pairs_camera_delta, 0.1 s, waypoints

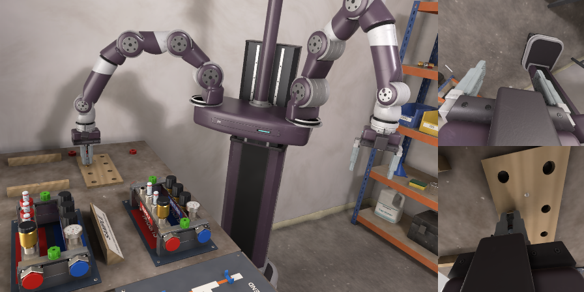R -507 53 1281, -10 93 36, 86 -10 50, 12. L 442 69 972, -10 93 36, -93 -22 29, 94. Base. Camera 600, 10 -93 -36

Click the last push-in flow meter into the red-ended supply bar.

R: position x=+16 y=-43 z=-28 rotation rx=-0.2 ry=+0.0 rz=-0.3 grip=-3 | L: position x=+0 y=+0 z=+0 rotation rx=+0.0 ry=+0.0 rz=-0.1 | base forward=+0 left=+1 turn_left=+0.0
